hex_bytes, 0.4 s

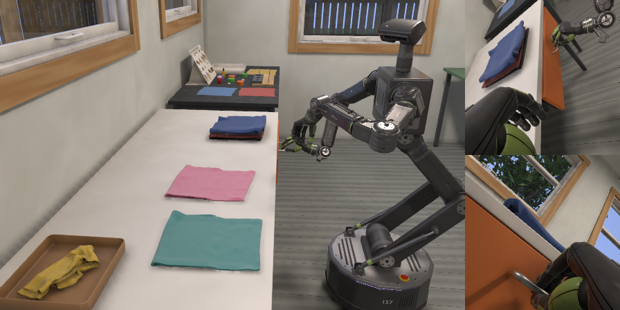R 278 819 2107, -92 37 14, -37 -93 2, 0, tips 16 38 123, 21 50 125, 4 51 123, -12 53 122, -28 51 110. L 309 621 1654, -7 100 -3, 29 0 -96, 50, tips 15 -14 124, 21 -79 125, 4 -80 125, -12 -79 122, -27 -82 109. Base. Camera 1534, 0 38 93, 100 0 0

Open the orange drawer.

7FC7D178A800800800FFF80080080080080080080080080080080080080080080080080080080080080079F800800800800800800800800800800800800800800800800800800
